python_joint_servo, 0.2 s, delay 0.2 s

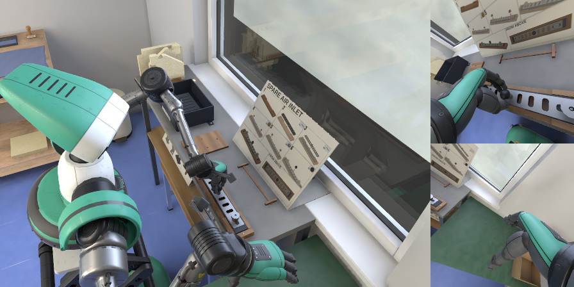R joints -55 81 118 103 96 -107 6, 329 -498 333, 0 0 -100, 100 0 0, 96, tips 15 -12 123, 21 106 124, 4 106 125, -13 107 122, -28 104 102. L joints 122 5 -109 103 82 -96 135, 444 -36 63, 1 0 -100, -76 -65 0, 24, tips 14 -27 125, 23 -66 126, 7 -66 125, -10 -40 66, -22 -39 59. Torso joints 220. Base. Camera 123 -771 981, 29 69 -67, 92 -39 0
right.servo_j([-0.953, 1.420, 2.057, 1.799, 1.669, -1.864, 0.098])
right.gripper.move(0.096)
right.move_thumb(0.015, -0.012, 0.123)
right.move_index(0.021, 0.106, 0.124)
right.move_middle(0.004, 0.106, 0.125)
right.move_ring(-0.013, 0.107, 0.122)
right.move_little(-0.028, 0.104, 0.102)
left.servo_j([2.121, 0.090, -1.899, 1.796, 1.437, -1.667, 2.357])
left.gripper.move(0.024)
left.move_thumb(0.014, -0.027, 0.125)
left.move_index(0.023, -0.066, 0.126)
left.move_middle(0.007, -0.066, 0.125)
left.move_ring(-0.010, -0.040, 0.066)
left.move_little(-0.022, -0.039, 0.059)
torso.move(0.220)
base.move(0.000, 0.000, 0.000)

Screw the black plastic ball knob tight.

right.servo_j([-0.953, 1.420, 2.056, 1.797, 1.669, -1.863, 0.097])
left.servo_j([2.094, 0.032, -1.889, 1.698, 1.513, -1.758, 2.473])
left.gripper.move(0.007)
left.move_thumb(0.015, -0.035, 0.123)
left.move_index(0.023, -0.062, 0.124)
left.move_middle(0.006, -0.063, 0.124)
left.move_little(-0.021, -0.039, 0.059)
